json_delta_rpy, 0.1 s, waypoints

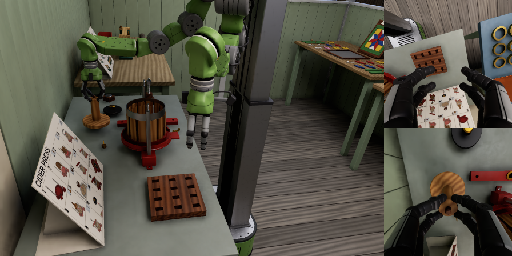R 606 -152 184, 0 0 -100, -100 0 0, 7, tips 21 -9 144, 18 14 145, -18 19 146, -18 -18 147. L 261 533 343, 1 0 -100, 28 96 0, 50, tips 18 33 147, 18 -33 147, -18 -33 147, -18 33 146. Base. Camera 441 1221 765, -20 -85 -48, -98 20 6

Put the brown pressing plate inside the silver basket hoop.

{"right": {"position": {"x": -1.0, "y": -0.1, "z": 1.0}, "rotation": {"roll": 0.8, "pitch": -0.4, "yaw": 0.0}, "grip": 0.00, "thumb": {"thumb_x": -1.9, "thumb_y": 10.9, "thumb_z": -5.7}, "index": {"index_x": 0.0, "index_y": -21.5, "index_z": -10.2}, "middle": {"middle_x": 0.0, "middle_y": -24.6, "middle_z": -10.9}, "ring": {"ring_x": 0.0, "ring_y": 25.8, "ring_z": -12.2}}, "left": {"position": {"x": -0.8, "y": 0.1, "z": 0.1}, "rotation": {"roll": 0.0, "pitch": 0.0, "yaw": -0.1}, "grip": 0.39, "thumb": {"thumb_x": 0.0, "thumb_y": 0.1, "thumb_z": 0.0}, "index": {"index_x": 0.0, "index_y": -0.3, "index_z": -0.1}, "middle": {"middle_x": 0.0, "middle_y": -0.1, "middle_z": -0.1}, "ring": {"ring_x": 0.0, "ring_y": 0.1, "ring_z": -0.1}}, "base": {"forward": -39.6, "left": 1.1, "turn_left": -0.1}}
